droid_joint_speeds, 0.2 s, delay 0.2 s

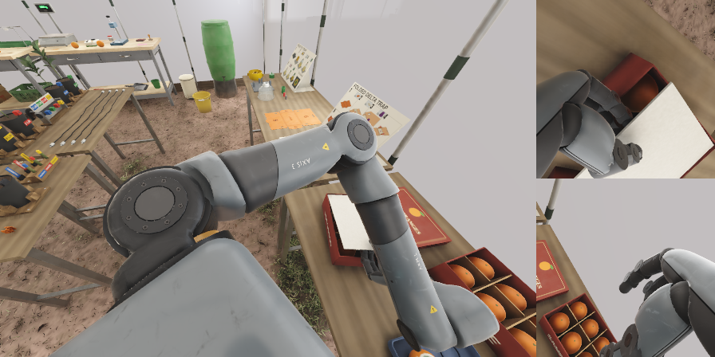R joints 101 98 -70 127 92 -78 55, 523 -243 469, 0 0 -100, 100 -1 0, 43, tips 17 6 124, 27 86 125, 6 44 75, -13 40 67. L joints 93 13 -107 102 73 -96 -29, 461 10 120, 69 69 -21, 28 1 96, 11, tips 17 -30 123, 25 -61 125, 6 -55 122, -13 -56 121. Torso joints 739. Base. Head 48 48. Camera 102 58 643, 45 50 -74, 74 -67 0

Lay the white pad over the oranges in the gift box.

[0.00, 0.02, 0.01, 0.01, 0.01, 0.00, -0.01, 0.55, 0.000, 0.000, 0.000, 0.000, 0.000, 0.000, 0.000, 0.000, 0.000, 0.000, 0.000, 0.000, 0.02, -0.14, 0.10, 0.01, 0.09, -0.13, 0.11, 0.79, 0.000, 0.000, 0.000, 0.000, 0.000, 0.000, 0.000, -0.014, 0.003, 0.001, -0.008, -0.002, 0.000, 0.000, 0.000, 0.00, 0.00, 0.00]
